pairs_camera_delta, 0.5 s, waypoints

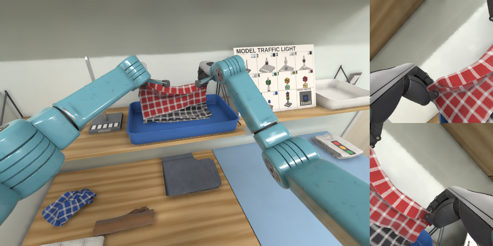R 70 -166 685, -11 40 91, -19 -91 37, 2, tips 16 40 123, 20 57 125, 4 57 124. L -159 -146 641, -12 39 91, 18 91 -37, 1, tips 17 -40 123, 21 -56 124, 4 -56 124. Base. Head -13 34. Camera 1565, 0 -82 -57

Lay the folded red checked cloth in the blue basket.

R: position x=+0 y=+31 z=+19 rotation rx=-1.4 ry=-0.1 rz=+0.0 grip=-2 thumb thumb_x=+1 thumb_y=+13 thumb_z=-5 index index_x=+0 index_y=-11 index_z=-4 middle middle_x=+0 middle_y=-4 middle_z=-1 | L: position x=+4 y=+30 z=+1 rotation rx=-2.9 ry=+0.3 rz=-0.5 grip=-1 thumb thumb_x=+0 thumb_y=-13 thumb_z=-5 index index_x=-1 index_y=+10 index_z=-4 middle middle_x=+0 middle_y=+4 middle_z=-2 | base forward=+0 left=+0 turn_left=+0.0 | head pan=+0.1 tilt=+0.1
